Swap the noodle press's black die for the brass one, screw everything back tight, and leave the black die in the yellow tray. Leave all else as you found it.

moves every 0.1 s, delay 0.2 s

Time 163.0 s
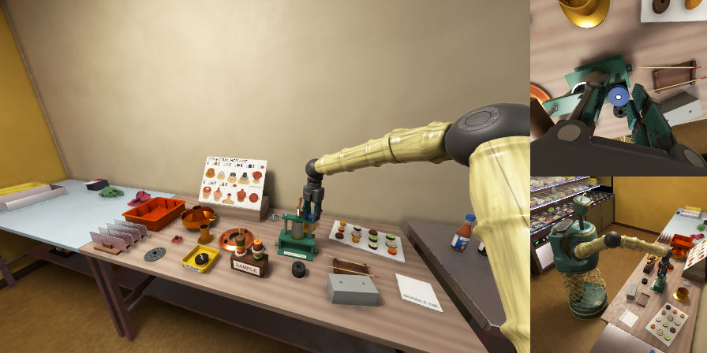C519 R553612432500600500574500432038e601509331

R499500499499446500500
R500500500499446500500e517518503
R500500500500446500500
R500501499500447500500e514517503
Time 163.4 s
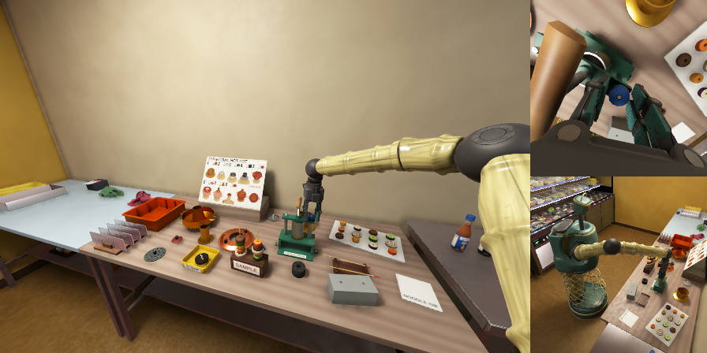C519 R553611432500600500599500510038e610517332

R499500499499448500500
R499500500499448500500e511516503
R499500500500448499500
R500500500500449500500e510515502
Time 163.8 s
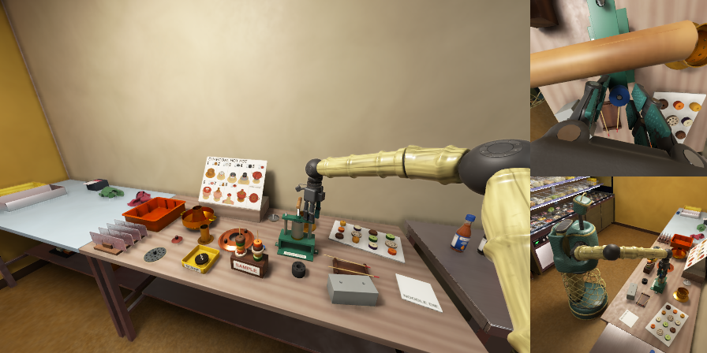C519 R553612432500600499561501579038e616524333

R499499500500449500500
R500500500500448500500e508514502
R499500499499448500500
R499500500499448500500e506513503
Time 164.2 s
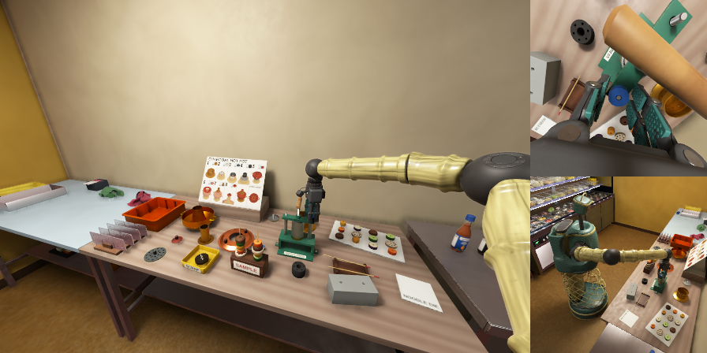C519 R553611432500600500486500599038e620531334

R499500500500448500500
R500500500500448500500e507513502
R500499499500449499500
R500500500500449500500e505511502
